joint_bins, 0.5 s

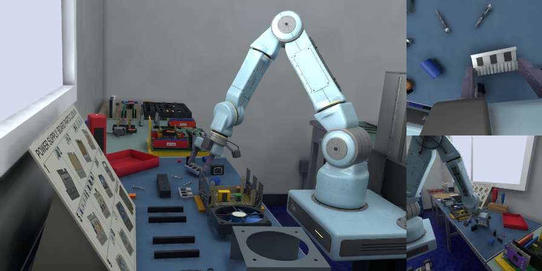R joints 57 31 32 132 22 7 -85, 454 -163 30, 39 13 -91, 47 -88 7, 68. Torso joints 458. Base. Camera 693 1067 411, -18 -96 -21, -98 17 6

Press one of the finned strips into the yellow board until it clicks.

29 112 35 119 58 152 191 209 128 128 128 128
